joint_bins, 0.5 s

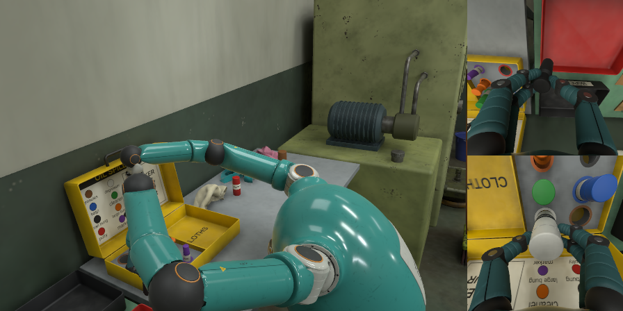R joints 126 45 -77 60 102 -100 -24, 623 -116 992, 0 0 -100, 38 93 0, 35, tips 0 -26 145, 12 27 147, -12 25 146. L joints 136 80 -80 109 -67 94 129, 471 203 1049, 10 -4 -99, 37 93 0, 7, tips 0 12 145, 12 -14 146, -12 -9 147. Torso joints 383. Base. Camera 86 903 1643, 18 -91 -37, -98 -17 -6

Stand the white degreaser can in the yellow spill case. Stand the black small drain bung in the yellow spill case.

126 130 129 131 127 131 128 41 128 128 128 128 128 128 128 128 128 128 128 128 128 128 128 128 0 128 128 128 128 128 128 128 128 128 128 128 128 128
